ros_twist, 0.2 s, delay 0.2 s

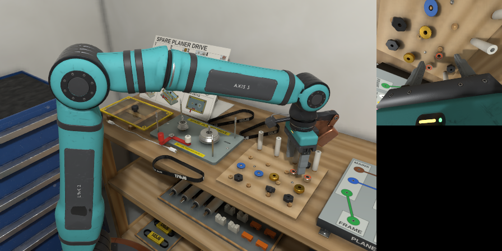R 457 -524 57, 0 0 -100, 84 54 0, 72. Camera -297 -589 612, 75 42 -51, 46 -89 -5

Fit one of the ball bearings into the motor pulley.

twist: {linear: {x: -0.002, y: 0.000, z: -0.016}, angular: {x: 0.00, y: 0.00, z: 0.00}}
gripper: {position: 0.072}
